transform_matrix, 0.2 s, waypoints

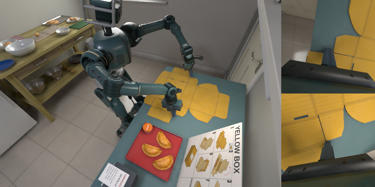R 557 -182 14, 23 0 -97, 97 -2 23, 0. L 562 238 16, 31 0 -95, -4 -100 -2, 0. Base. Camera 649 -699 755, -36 58 -73, 89 46 -7
right matrix: 0.024 0.973 0.229 0.557 1.000 -0.023 -0.004 -0.182 0.001 0.229 -0.973 0.014; gripper: 0.000
left matrix: 0.949 -0.035 0.312 0.562 -0.039 -0.999 0.004 0.238 0.312 -0.016 -0.950 0.016; gripper: 0.000
base: 0.000 0.000 0.000

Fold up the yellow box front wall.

right matrix: 0.006 0.977 0.211 0.531 1.000 -0.008 0.006 -0.177 0.008 0.211 -0.977 0.015
left matrix: 0.952 -0.027 0.306 0.532 -0.028 -1.000 0.001 0.246 0.306 -0.010 -0.952 0.021
